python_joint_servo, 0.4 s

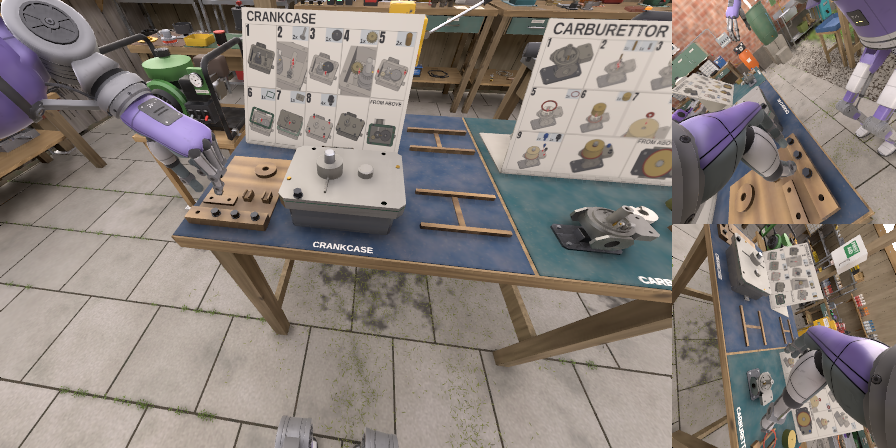R joints 80 137 -32 129 -47 46 137, 348 -386 242, 27 -32 -91, 76 65 0, 96, tips 15 -12 123, 21 106 124, 4 106 125, -13 107 122. L joints 131 71 -94 97 131 -81 -73, 451 270 92, -1 -5 -100, 11 99 -6, 13, tips 15 -27 124, 15 -67 125, 7 -43 74, -10 -40 66. Torso joints 343. Base. Camera 186 10 354, 63 8 -77, 13 -99 0
right.servo_j([1.398, 2.399, -0.553, 2.253, -0.825, 0.802, 2.394])
right.gripper.move(0.096)
right.move_thumb(0.015, -0.012, 0.123)
right.move_index(0.021, 0.106, 0.124)
right.move_middle(0.004, 0.106, 0.125)
right.move_ring(-0.013, 0.107, 0.122)
left.servo_j([2.278, 1.246, -1.632, 1.688, 2.290, -1.412, -1.268])
left.gripper.move(0.013)
left.move_thumb(0.015, -0.027, 0.124)
left.move_index(0.015, -0.067, 0.125)
left.move_middle(0.007, -0.043, 0.074)
left.move_ring(-0.010, -0.040, 0.066)
torso.move(0.343)
base.move(0.000, 0.000, 0.000)

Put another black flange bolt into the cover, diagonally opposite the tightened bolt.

right.servo_j([1.397, 2.400, -0.552, 2.254, -0.825, 0.801, 2.394])
left.servo_j([2.226, 1.302, -1.643, 1.712, 2.256, -1.324, -1.248])
left.move_thumb(0.016, -0.027, 0.124)
